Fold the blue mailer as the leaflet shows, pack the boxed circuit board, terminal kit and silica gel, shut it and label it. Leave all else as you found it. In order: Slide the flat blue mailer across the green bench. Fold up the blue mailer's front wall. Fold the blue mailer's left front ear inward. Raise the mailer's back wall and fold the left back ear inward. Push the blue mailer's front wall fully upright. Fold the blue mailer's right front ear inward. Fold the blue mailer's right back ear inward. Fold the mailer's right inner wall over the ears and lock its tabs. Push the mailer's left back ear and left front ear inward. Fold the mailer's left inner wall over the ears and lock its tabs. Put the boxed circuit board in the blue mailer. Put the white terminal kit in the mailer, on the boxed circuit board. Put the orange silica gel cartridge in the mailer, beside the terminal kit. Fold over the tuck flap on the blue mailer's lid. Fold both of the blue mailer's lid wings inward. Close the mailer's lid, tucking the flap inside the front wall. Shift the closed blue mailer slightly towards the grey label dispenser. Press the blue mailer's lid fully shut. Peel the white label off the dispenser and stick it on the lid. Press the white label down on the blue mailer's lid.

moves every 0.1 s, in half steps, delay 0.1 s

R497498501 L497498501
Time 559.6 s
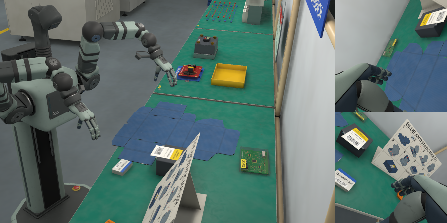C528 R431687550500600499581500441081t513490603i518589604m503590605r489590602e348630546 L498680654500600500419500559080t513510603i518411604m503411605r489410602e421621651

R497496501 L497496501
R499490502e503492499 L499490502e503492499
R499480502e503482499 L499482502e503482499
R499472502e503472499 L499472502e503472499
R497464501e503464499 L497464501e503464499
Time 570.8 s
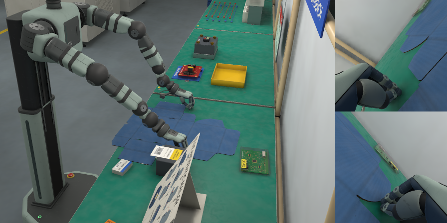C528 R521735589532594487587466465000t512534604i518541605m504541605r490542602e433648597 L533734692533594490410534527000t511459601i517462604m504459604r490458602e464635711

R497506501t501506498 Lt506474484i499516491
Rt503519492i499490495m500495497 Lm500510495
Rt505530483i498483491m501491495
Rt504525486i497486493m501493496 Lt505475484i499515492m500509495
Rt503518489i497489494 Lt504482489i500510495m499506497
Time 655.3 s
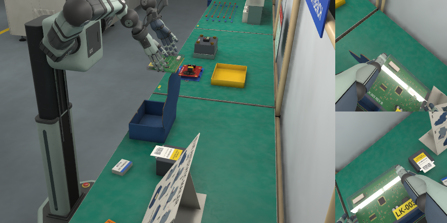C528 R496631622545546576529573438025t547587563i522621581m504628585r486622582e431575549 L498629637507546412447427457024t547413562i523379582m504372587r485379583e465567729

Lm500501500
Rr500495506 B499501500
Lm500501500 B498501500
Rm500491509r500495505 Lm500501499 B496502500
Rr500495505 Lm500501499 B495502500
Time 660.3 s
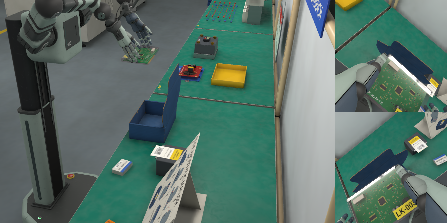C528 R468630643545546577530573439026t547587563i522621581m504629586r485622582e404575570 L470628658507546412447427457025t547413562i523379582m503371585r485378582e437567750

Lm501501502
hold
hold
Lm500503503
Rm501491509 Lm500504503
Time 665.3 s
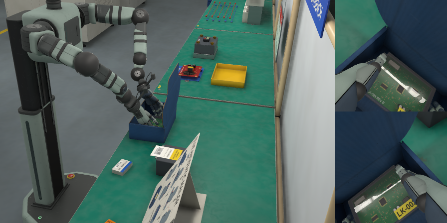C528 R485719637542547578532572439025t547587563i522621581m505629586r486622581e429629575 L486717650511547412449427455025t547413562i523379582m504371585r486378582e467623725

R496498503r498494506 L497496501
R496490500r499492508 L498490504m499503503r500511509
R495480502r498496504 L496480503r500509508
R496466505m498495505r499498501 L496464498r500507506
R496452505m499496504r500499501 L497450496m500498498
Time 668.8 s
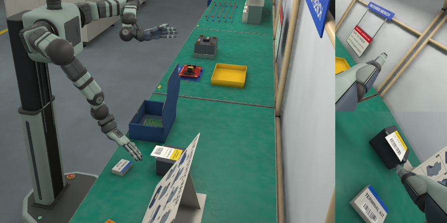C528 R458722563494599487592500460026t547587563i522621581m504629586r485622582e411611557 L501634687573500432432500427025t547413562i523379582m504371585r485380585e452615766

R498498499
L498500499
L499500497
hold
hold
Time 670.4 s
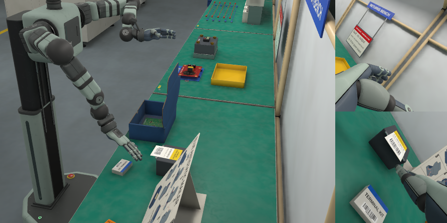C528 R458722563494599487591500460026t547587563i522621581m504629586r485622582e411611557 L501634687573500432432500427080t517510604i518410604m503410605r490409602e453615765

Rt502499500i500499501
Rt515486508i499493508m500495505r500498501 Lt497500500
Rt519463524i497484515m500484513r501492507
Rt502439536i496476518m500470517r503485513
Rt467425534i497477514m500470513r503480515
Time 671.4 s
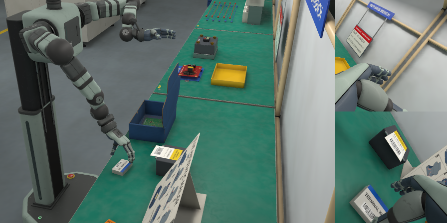C528 R458722563494599487591500460081t515492604i518588605m504590605r489590602e411611557 L501634687573500432432500427080t513511603i518410604m503411605r490410602e453615765

R507530495t498507500i500495500m500493500r500493500e513528506
R508544493i500492500m500490500r500491500e516540508
R505542494t500505500i500496500m500495500r500495500
R504532497t500503500i500496500m500495500r500495500
R500526500t500507500m500498500
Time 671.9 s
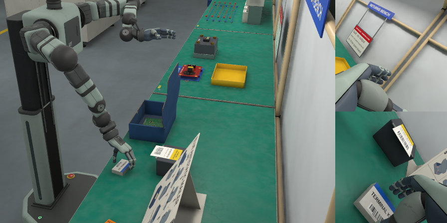C528 R460732561494599487591500459068t513500604i518580605m504580605r489581602e414619559 L501634687573500432432500427080t513511603i518410604m503411605r490410602e453615765

R499518502t500501500i500499500r500499500
R499508502i500499500m499498500r500499500
hold
Rm500499500
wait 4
R498498499
hold
hold
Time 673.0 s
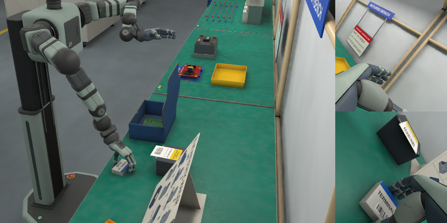C528 R460734561494599487591500459064t513501604i518578605m504578605r490578602e415621560 L501634687573500432432500427080t513511603i518410604m503411605r490410602e453615765

hold
Rt500504500i500497500m500497500r500497500
Rt500506500i500495500m500495500r500495500
Ri500495500m500495500r500495500
Rt500505500i500495500m500495500r500495500
Rt500505500i500495500m500495500r500495500
Rt500505500i500495500m500495500r500495500
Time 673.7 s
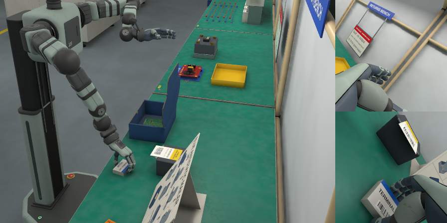C528 R460734561494599487591500459051t513508604i517571605m504570605r490571602e415621560 L501634687573500432432500427080t513511603i518411604m503411605r490410602e453615765

Rt500505500i500495500m500495500r500495500
Rt499500500i500495500m499500500r500495500
Rt500502500i500499500m499500500r500495500
Rt500509500i500497500m500498500r500499500
Rt500515498i500494499m501496499r500499500
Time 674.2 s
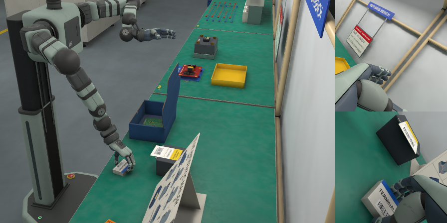C528 R460734561494599487591500459048t513509605i517569605m503568605r489567602e415621560 L501634687573500432432500427080t513511603i518410604m503411605r490410602e453615765

Rt500517498i500493499
R499492502i500491499m500495499
R499476502
R498450499
R496414500
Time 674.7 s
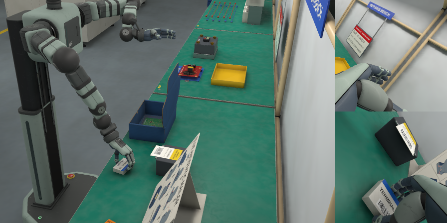C528 R460729561494599487591500460045t513511604i517568605m503568605r489568602e414617559 L501634687573500432432500427080t513511603i518410604m503411605r490410602e453615765

R496392503e458426480
R498388508501496503500
R508410530500480509500
R524452571500450518500
R538486602502428523500
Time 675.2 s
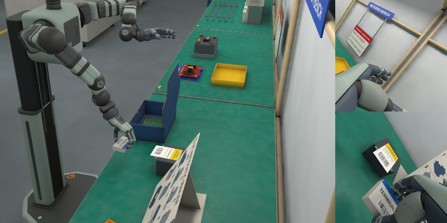C528 R462706568490599487597506476045t513511604i517568605m503568605r489568602e407599558 L500634687573500432432500427080t513511603i518411604m503411605r490410602e453615765

R541498613503420521500
R539498614506420516500e551498542
R534496614506420510500e547504540
R533494611507420503500e546508542
R533496611509420500500
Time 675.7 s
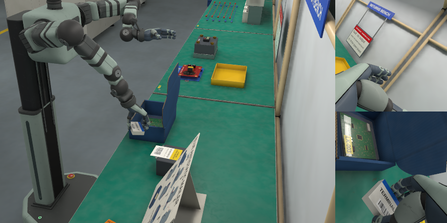C528 R473706598489598482586519548045t513511604i517568605m503568605r489568602e421598569 L501634687573500432432500427080t513511603i518411604m503411605r490410602e453615765

R534498609511422496500
R534496609511424490500
R532496609514424485500
R532496609516426481500
R526496585513442482500
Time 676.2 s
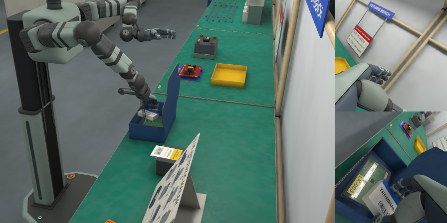C528 R483706628508599492535505594045t513511604i517568605m503568605r489568602e432603583 L501634687573500432432500427080t513511603i518411604m503411605r490410602e453615765

R512498545508472488500
hold
hold
R495498496500500500500
hold
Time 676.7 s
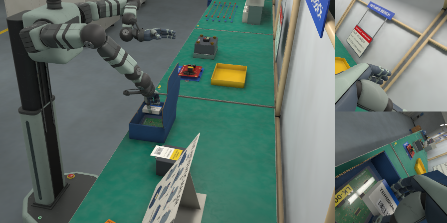C528 R485706633514599497522500597045t513511604i517568605m503568605r489568602e434605585 L501634687573500432432500427080t513511603i518411604m503411605r490410602e453615765

hold
R498538499
R498576499500502500500
R498588499e515580511
R500578500e507576512
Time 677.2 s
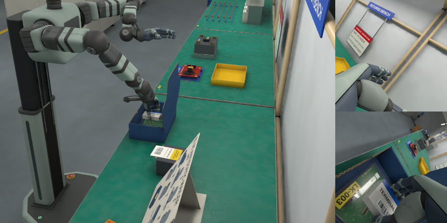C528 R485718634513599497523500597045t513511604i517568605m503568605r489568602e437616587 L501634687573500432432500427080t513511603i518411604m503411605r490410602e453615765

R498558499
R497534501
R496520500
R496516498 L496498500
hold
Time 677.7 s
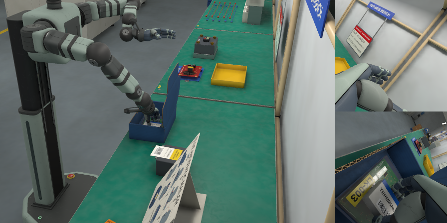C528 R485729634513599497523500597045t513511604i517568605m503568605r489568602e437625589 L501634687573500432432500427080t513511603i518411604m503411605r490410602e453615765

R498502499
hold
hold
Rt500511499i500494500m500497500
Rt500504500i500498500m500499500r500499500
Rt500499500i500501500m500501500r500501500
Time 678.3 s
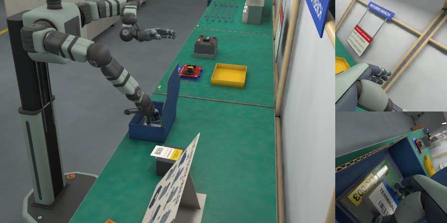C528 R485729634513599497523500597047t513510605i517569605m503568605r489568602e437625589 L501634687573500432432500427080t513511603i518411604m503411605r490410602e453615765

hold
R498498499i500501500m500501500r500501500
Rt500499500i500501500m500501500r500502500
Rt500497500i500503500m500503500r500503500
Rt500493500i500506500m500506500r500507500
Rt500492500i500508500m500508500r500509500
hold
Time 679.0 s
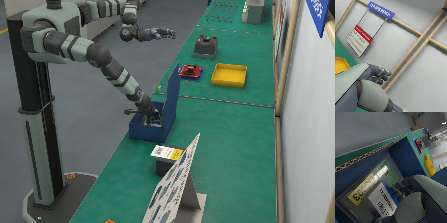C528 R485729634513599497523500597058t513504605i518574605m503574605r489574602e437625589 L501634687573500432432500427080t513511603i518411604m503411605r490410602e453615765

hold
Rt499499500
R498496499
R498482499
R498462499
R496426498
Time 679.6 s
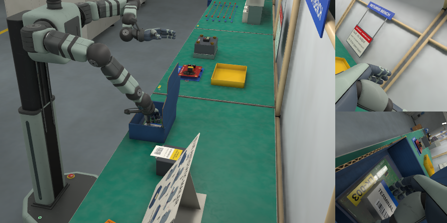C528 R485727633513599497523500597067t512500605i518579605m503578605r489579602e437622588 L501634687573500432432500427080t513511603i518411604m503411605r490410602e453615765

R495400496500502500500
R489404477500508504500
R484430450499518511500e470442461
R477462418499530515500e463470447
R473486394499538517500
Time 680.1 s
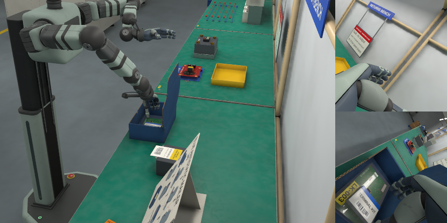C528 R483706626509599495532502595067t512500605i518579605m503578605r489579602e430604579 L501634687573500432432500427080t513511603i518411604m503411605r490410602e453615765

R469500383499544517500
R467502383499546517500
R467500384498548514500
R468498385498548513500
R468500385497550510500e445500452
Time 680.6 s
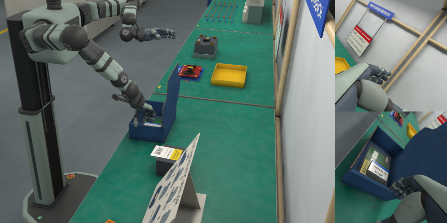C528 R475706596492599494567510573067t512500605i518579605m503578605r489579602e417601564 L501634687573500432432500427080t513511603i518411604m503411605r490410602e453615765

R468500385498550508500e443506453
R467500384497552505500
R467500383496552503500
R468500385496552500500
R467498387496552500500
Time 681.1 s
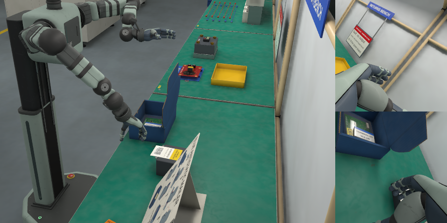C528 R466706564484599498593516534067t512500605i518579605m503578605r489579602e401602553 L501634687573500432432500427080t513511603i518411604m503411605r490410602e453615765

R466498386494552499500
R466498386493552497500
R466500386491552496500e456516481
R467498387489550495500
R466500386486548491500
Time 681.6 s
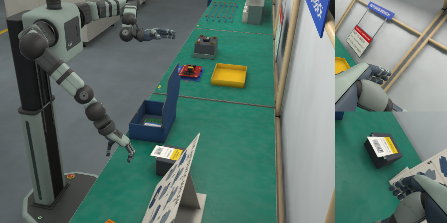C528 R457706533486599499598514486067t512500605i518579605m503578605r489579602e389606548 L501634687573500432432500427080t513511603i518411604m503411605r490410602e453615765

R467498389485548490500
R467498389483546490500
R469498397483542490500
R479498437487526494500
R490498480
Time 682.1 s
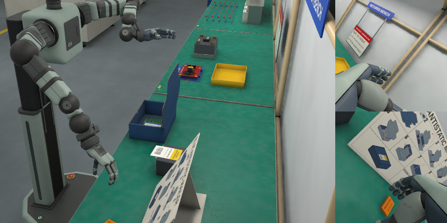C528 R449707504492599490585501447067t512500605i518579605m503578605r489579602e385610546 L501634687573500432432500427080t513511603i518411604m503411605r490410602e453615765

hold
hold
hold
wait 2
R500498504
hold
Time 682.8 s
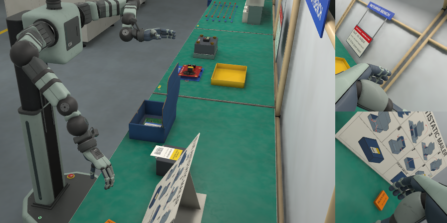C528 R449707503492599489584500446067t512500605i518579605m503578605r489579602e385610546 L501634687573500432432500427080t513511603i518411604m503411605r490410602e453615765

hold
R498496504
hold
B503497500
B511488499
B522476498
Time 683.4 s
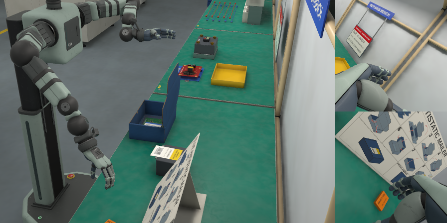C528 R449706503492599488584500446067t512500605i518579605m503578605r489579602e386610544 L501634686573500432432500427080t513511603i518411604m503411605r490410602e454615763

B530466497
B533464497
L502500487500500500500 B529468497
B520478498
hold
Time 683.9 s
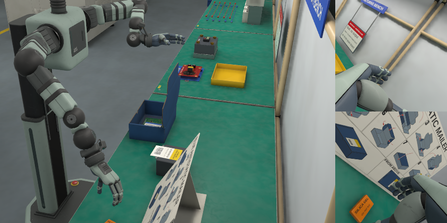C528 R460708480491599489584501445067t512500605i518579605m503578605r489579602e395610524 L514635662573501431431500427080t513511603i518411604m503411605r490410602e466615743

L485494526
hold
hold
R504508491500500500500
hold
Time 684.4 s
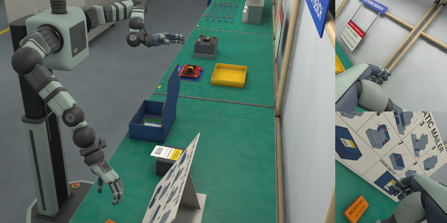C528 R459705483492599488584500445067t512500605i518579605m503578605r489579602e396610525 L512634666573499431431500427080t513511603i518411604m503411605r490410602e466615743

hold
hold
hold
hold
R499528502t500498500i500502500m500503500r500503500
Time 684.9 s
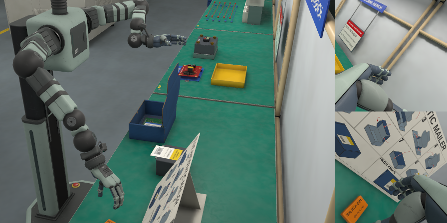C528 R459706481492599488584500445067t512500605i518579605m503578605r489579602e395610524 L512634664573500431431500427080t513511603i518411604m503411605r490410602e466615743

R501560498t500494500i500506500m500506500r500506500
R499576497t500492499i500506500m500509500r500509500
R500566500t500492499i500506500m500509500r500508500
R498540504i500505499
hold
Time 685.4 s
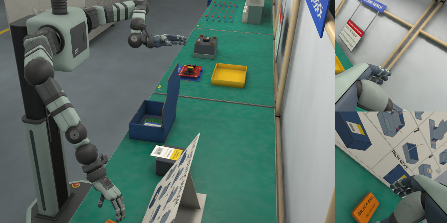C528 R459722481492599489584500445081t512491604i518587605m503589605r489589602e404620526 L513634663573500431431500427080t513511603i518411604m503411605r490410602e466615743

hold
R496496503
hold
hold
R497498501
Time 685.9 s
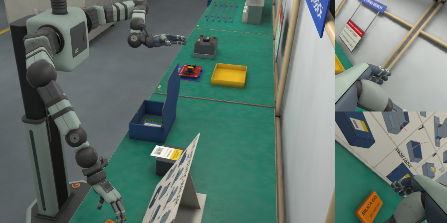C528 R459722481493599488583500445081t512489603i518589604m503590605r489590602e404620526 L513634664573500431431500427080t513511603i518411604m503411605r490410602e466615743

R497498501
hold
hold
hold
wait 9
R504520497t500504501i500499500m500499500r500499500
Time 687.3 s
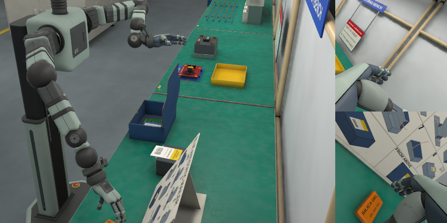C528 R459722481492599488583500445081t512489603i518589604m503590605r489590602e404620526 L513634664573500431431500427080t513511603i518411604m503411605r490410602e466615743

R508544493500502500500t500507502i500496501m500496500r500496500
R507548495i500495501m500495500r500495500
R505536498i500495501m500495500
R503526499t500503501i500498501m501500500r500497500
R499520502t500507501i500496501m501500500
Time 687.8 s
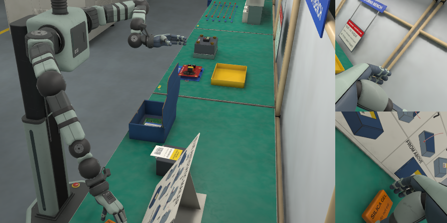C528 R461733479492599489583500444076t512496605i518584606m503585605r489585602e410631529 L513634664573500431431500427080t513511603i518411604m503411605r490410602e466615743

R496510503t500499500i500500499
R498502504t500503500i500498500m500498500
Rt500508501i500497501m500496500
Rt501514501i500493501m500495500
Rt500495499i500502499m500499500
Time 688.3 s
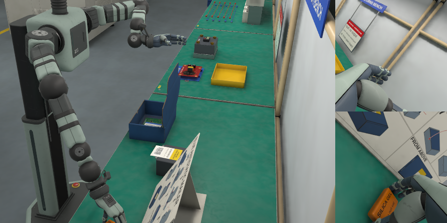C528 R460735479492599489583500444064t512504606i518578607m504582605r489583602e410632530 L513634664573500431431500427080t513511603i518411604m503411605r490410602e466615743

Rt500491498
Rt500494498i500503499m500498500r500498500
Rt500501499i500496500m500495500r500496500
Rt500505500r500496500
Rt500506500i500495500m499495500r500496500
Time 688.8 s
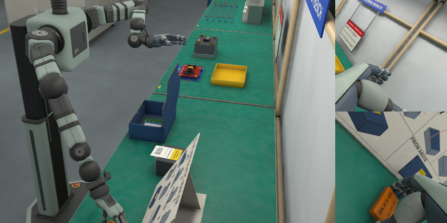C528 R460735479492599489583500444065t512500604i518578606m504578605r489580602e410632530 L513634664573500431431500427080t513511603i518411604m503411605r490410602e466615743

Rt500506500i500496500m499495500r500496500
Rt500505500i500496500m500495500r500496500
Rt500502500i500496500m500495500r500496500
Rt500503500i500499500m500499500r500495500
Rt500509500i500497500r500494500
